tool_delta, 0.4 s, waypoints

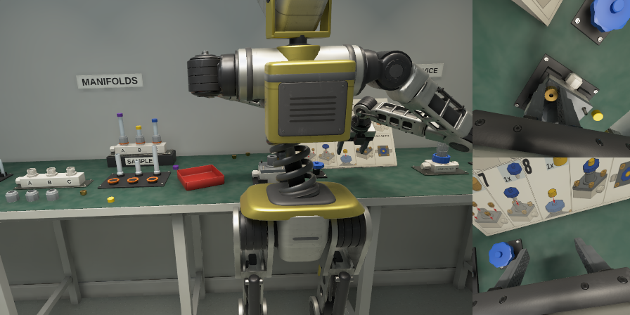R 424 346 1146, 1 85 52, 100 0 -1, 76. L 159 376 1169, 0 100 0, 36 0 -93, 20. Base. Camera 451, -1 30 95, 100 3 0

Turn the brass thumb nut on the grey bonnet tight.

R500500500 L500500500500499611494 B500500500
